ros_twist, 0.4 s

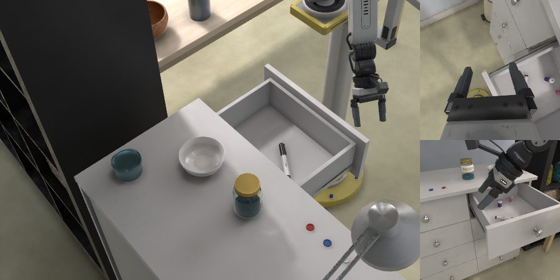R 338 398 254, 32 56 -77, 93 -35 14, 68. Camera 1283 994 1496, -36 -52 -78, -78 63 -6

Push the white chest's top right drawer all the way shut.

twist: {linear: {x: -0.020, y: -0.023, z: -0.023}, angular: {x: 0.00, y: 0.00, z: 0.00}}
gripper: {position: 0.022}
